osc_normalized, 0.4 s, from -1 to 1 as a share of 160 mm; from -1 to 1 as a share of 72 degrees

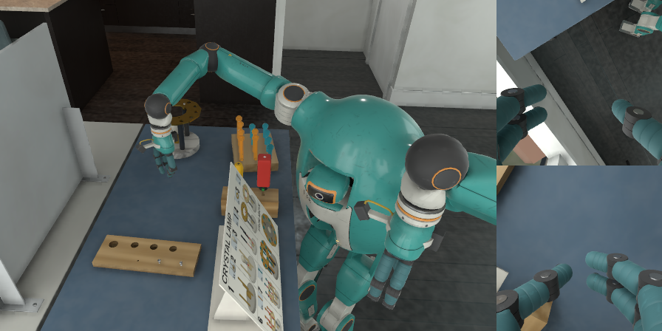R 412 -412 166, -1 -1 -100, -2 -100 1, 12, tips 0 -15 145, 12 14 146, -12 14 147. L 399 356 413, 1 0 -100, -96 -28 -1, 60, tips 0 39 145, 12 -38 146, -12 -38 146. Base. Camera 829 515 933, -50 -62 -60, -79 62 2

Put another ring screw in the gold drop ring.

[0.415, 0.525, -0.181, 0.005, -0.004, 0.030, 0.81, 0.000, 0.000, 0.000, 0.000, 0.000, 0.000, 0.000, 0.000, 0.000, 0.000, 0.000, 0.000, 0.000, 0.000, 0.000, 0.04, 0.000, 0.000, 0.000, 0.000, 0.000, 0.000, 0.000, 0.000, 0.000, 0.000, 0.000, 0.000]
